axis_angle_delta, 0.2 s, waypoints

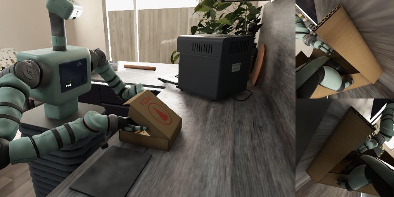R 498 -105 85, 99 8 -10, -9 99 -11, 2, tips 13 31 104, 17 46 104, 4 46 104. L 501 86 86, 99 -5 -9, 6 99 11, 1, tips 17 -33 103, 17 -48 105, 4 -45 103. Base. Camera 763 -748 456, -35 87 -34, 93 37 -1

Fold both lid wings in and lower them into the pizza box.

right position: -0.2 -0.2 -0.1; rotation: -0.97 -0.19 0.16 0.4; gripper: 0.7; thumb: 0.1 -0.2 -0.1; index: 0.0 0.4 0.0; middle: 0.0 0.4 0.0
left position: -0.3 0.0 0.0; rotation: -0.63 -0.37 -0.68 0.1; gripper: 0.5; thumb: 0.0 0.1 -0.1; index: 0.0 -0.4 0.0; middle: 0.0 -0.4 0.0
base: 0.0 0.0 0.0
